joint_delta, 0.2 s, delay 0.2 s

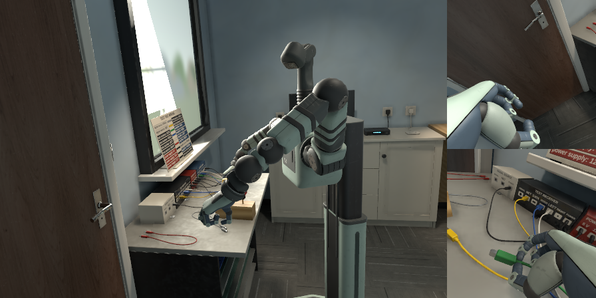R joints 93 106 54 79 25 -39 -85, 297 -555 57, 3 50 -86, 99 -12 -4, 0, tips 14 31 90, 19 45 91, 6 38 53, -8 36 47. L joints 169 34 -23 107 -7 -26 -39, 477 381 307, -3 -17 -99, -99 16 0, 13, tips 14 -21 91, 14 -58 92, 6 -37 62, -8 -34 56. Torso joints 734. Base. Camera 552 1208 739, -13 -96 -25, -98 16 -8

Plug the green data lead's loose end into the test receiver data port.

R558442510551560673735500t501507497i499494496m500500500r500499500 L500500500500500500500501t500500500i500500500m500501499r499500501 B500500500
